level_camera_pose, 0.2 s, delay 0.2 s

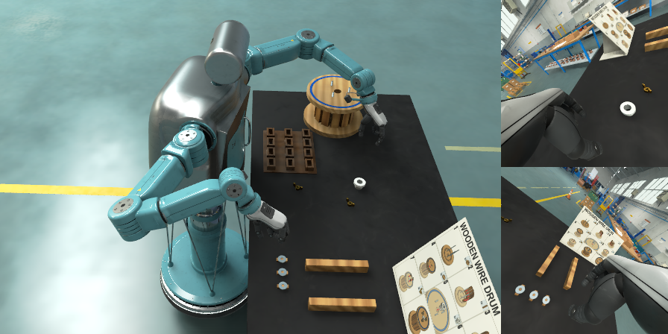R 82 1052 813, 0 100 0, 96 0 -28, 26, tips 16 18 124, 15 75 125, 6 43 74. L 479 1160 1371, -14 98 -12, -77 -3 63, 36, tips 15 -12 125, 15 -82 125, 7 -44 74. Base. Camera 2157, 2 69 72, 100 -2 0
R520763453500600500596500472026t500500500i500500500m500500500 L620790593486598488423497563036t500500500i500500500m500500500 B500500500

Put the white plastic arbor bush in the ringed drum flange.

R520763453501600500596500472025 L614805573496600497425499566036
